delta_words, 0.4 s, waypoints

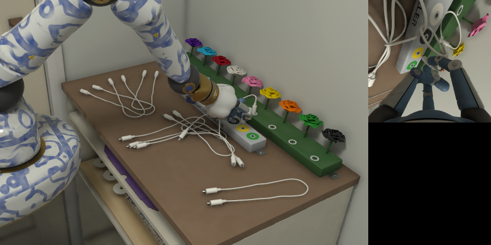R 179 660 1047, 64 64 42, 55 -77 32, 17, tips 0 29 101, 10 -2 143, -10 -1 143. Base. Camera 1585, 2 55 83, 100 -4 0

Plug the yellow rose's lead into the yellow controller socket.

R right 1 down 14 tipaway 0 close 2t500500501i481499489m518498489 B500500500
